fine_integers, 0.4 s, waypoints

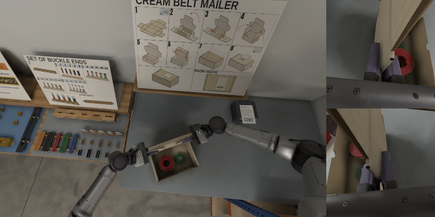R 317 -130 153, -19 89 -42, 98 21 0, 7. L 287 24 155, 15 -90 -41, -99 -17 0, 7. Base. Head -8 69. Camera 215 -8 887, 36 -5 -93, -14 -99 0
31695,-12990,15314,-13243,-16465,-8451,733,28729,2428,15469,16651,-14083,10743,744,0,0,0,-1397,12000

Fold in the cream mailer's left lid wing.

31530,-13184,15312,-13509,-16306,-8608,3632,28809,2576,15385,16774,-14007,10726,0,1,1,0,-1365,12000
